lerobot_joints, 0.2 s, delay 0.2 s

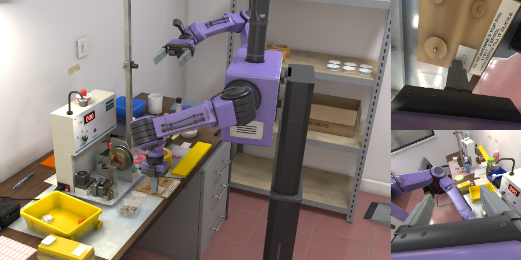R joints 158 70 45 143 -21 -21 154, 362 -32 528, 26 92 -30, 95 -30 -10, 94. L joints 75 21 63 97 50 72 -30, 391 42 24, 0 0 -100, -100 7 0, 0. Torso joints 795. Base. Camera -54 1572 1007, 17 -89 -41, -98 -20 4
{"right_j1.pos": 157.7, "right_j2.pos": 69.7, "right_j3.pos": 44.5, "right_j4.pos": 142.6, "right_j5.pos": -21.4, "right_j6.pos": -20.6, "right_j7.pos": 153.6, "right_grip.pos": 100, "left_j1.pos": 74.6, "left_j2.pos": 21.0, "left_j3.pos": 63.4, "left_j4.pos": 96.7, "left_j5.pos": 49.7, "left_j6.pos": 71.8, "left_j7.pos": -29.7, "left_grip.pos": 0, "t1.pos": 795.0, "forward.pos": 0.0, "left.pos": 0.0, "turn_left.pos": 0.0}

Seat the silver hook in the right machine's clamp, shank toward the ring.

{"right_j1.pos": 157.8, "right_j2.pos": 69.7, "right_j3.pos": 44.5, "right_j4.pos": 142.6, "right_j5.pos": -21.4, "right_j6.pos": -20.7, "right_j7.pos": 153.7, "right_grip.pos": 100, "left_j1.pos": 74.0, "left_j2.pos": 21.4, "left_j3.pos": 63.8, "left_j4.pos": 97.9, "left_j5.pos": 48.2, "left_j6.pos": 72.6, "left_j7.pos": -24.4, "left_grip.pos": 0, "t1.pos": 794.9, "forward.pos": 0.0, "left.pos": 0.0, "turn_left.pos": 0.0}
